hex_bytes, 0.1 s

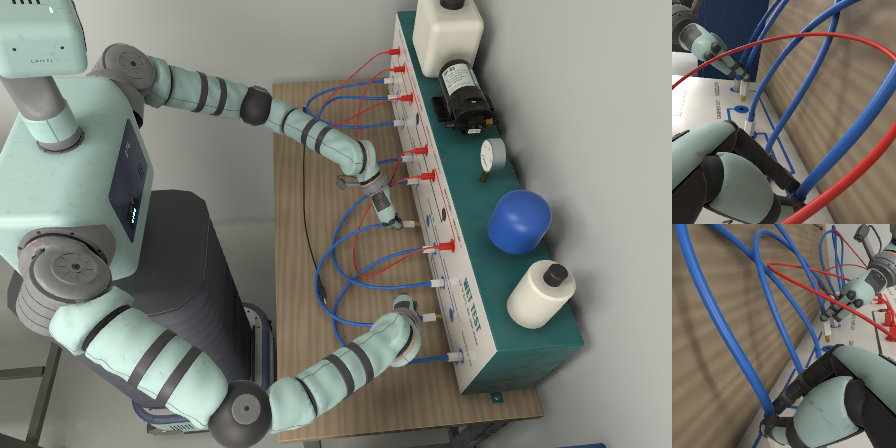R 173 930 398, 53 84 6, -12 0 99, 0, tips 13 31 105, 13 49 106, 5 38 53. L 153 930 643, 54 83 11, -20 0 98, 1, tips 9 -27 106, 14 -45 106, 5 -37 56. Base. Camera 1011, 0 82 57, 100 0 0

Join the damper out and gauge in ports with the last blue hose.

7D57FA81B80E802818FFF8008008008008008008008008007CC7F88227B2800789FFF800800800800800800800800800800800800
